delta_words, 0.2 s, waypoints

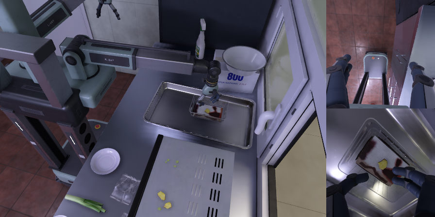R 233 899 841, 0 100 0, 91 0 43, 46, tips 0 -32 129, 12 31 130, -12 31 130. L -383 676 1453, 0 100 0, 96 0 -28, 126, tips 0 75 145, 12 -74 147, -12 -74 147. Camera 1776, -1 74 67, 100 2 0

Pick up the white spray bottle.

R left 14 up 55 away 20 ccw 13 open 1t500500501i500499500m500500500 L left 1 away 1
